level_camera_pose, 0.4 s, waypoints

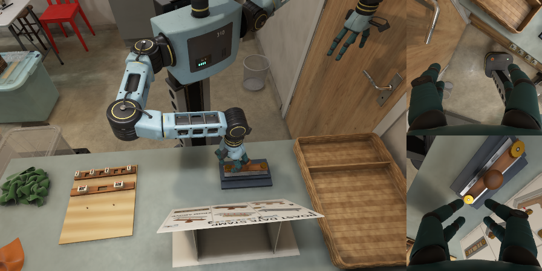R 67 736 433, -1 100 0, 72 0 -69, 35, tips 19 -25 131, 19 25 131, -19 25 131, -19 -25 131. L 507 516 778, 0 100 0, -84 0 -55, 112, tips 19 66 131, 19 -66 131, -19 -66 131, -19 66 131. Base. Camera 863, -4 80 60, 100 5 0
R517684358499600500572500431035t500500500i500500500m500500500r500500500 L627629445500600500416500445112t500500500i500500500m500500500r500500500 B500500500

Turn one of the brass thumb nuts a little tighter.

R514692357499600500598501480035t500499500r500499500
